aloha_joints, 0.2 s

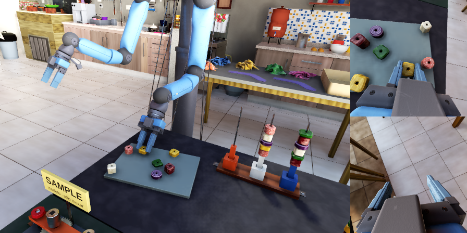R joints 0 17 99 0 -81 0, 651 -215 188, 58 0 -82, 0 -100 0, 94. L joints 12 -4 95 -4 -51 7, 543 330 38, 62 19 -76, 30 -95 0, 32. Torso joints 698. Base. Camera 1034 890 536, -69 -58 -43, -66 75 6
[0.215, -0.061, 1.655, -0.075, -0.893, 0.120, 0.34, 0.000, 0.294, 1.728, 0.003, -1.407, 0.002, 1.00, 0.698, 0.000, 0.000, 0.000]

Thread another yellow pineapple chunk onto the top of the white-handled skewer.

[0.233, -0.069, 1.765, -0.055, -0.994, 0.089, 0.31, 0.000, 0.293, 1.730, 0.003, -1.408, 0.002, 1.00, 0.698, 0.000, 0.000, 0.000]
